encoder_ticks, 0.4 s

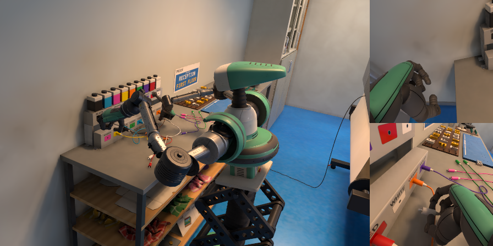R joints 104 43 -107 91 53 -93 151, 622 -292 34, 41 -1 -91, -2 -100 0, 1, tips 17 35 106, 22 57 107, 7 45 63, -10 43 55, -23 42 50. L joints 114 89 -82 128 67 -77 67, 490 339 224, 24 -11 -96, -89 -42 -17, 13, tips 17 -27 107, 17 -67 108, 6 -44 74, -10 -40 66, -21 -39 60. Torso joints 208. Base. Camera -269 1195 756, 40 -83 -39, -88 -47 9
3232,2534,831,3080,2648,990,3764,1,17,35,106,22,57,107,7,45,63,-10,43,55,-23,42,50,3346,3063,1116,3501,2806,1175,2812,13,17,-27,107,17,-67,108,6,-44,74,-10,-40,66,-21,-39,60,208,0,0,2048

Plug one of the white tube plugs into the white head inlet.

3228,2502,841,3028,2674,972,3751,0,21,49,99,21,45,100,7,45,62,-10,43,56,-22,42,51,3345,3063,1115,3500,2806,1176,2812,13,17,-27,106,17,-67,107,6,-44,74,-10,-40,65,-21,-39,59,208,0,0,2048
